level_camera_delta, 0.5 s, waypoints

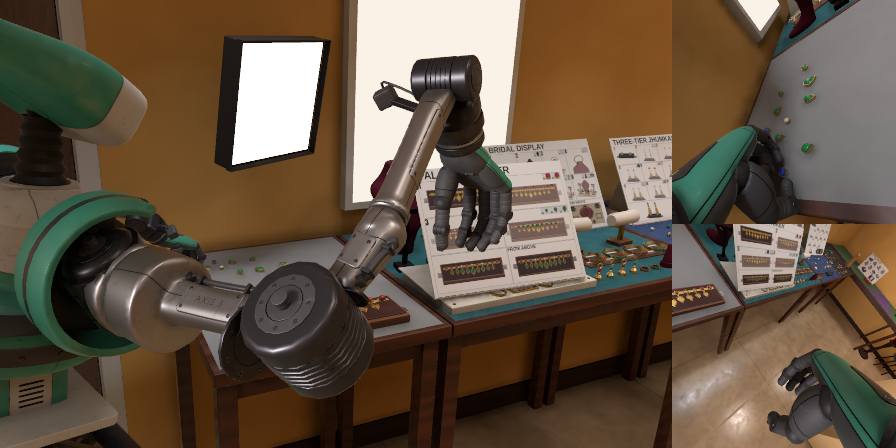R 162 262 747, -13 98 -13, 70 19 69, 36, tips 15 21 124, 21 72 125, 4 72 125, -12 73 122, -27 75 109. L -367 603 1404, 4 100 5, -63 7 -77, 12, tips 17 -28 106, 17 -66 108, 6 -44 75, -10 -40 66, -21 -39 60. Base. Camera 600, 1 31 95, 100 -2 0

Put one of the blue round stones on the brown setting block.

R500500500500500500499t500500500i500501500l500500500 L500501500500500500490t500495500i501510500m500500500r500500500l500500500 B500500500
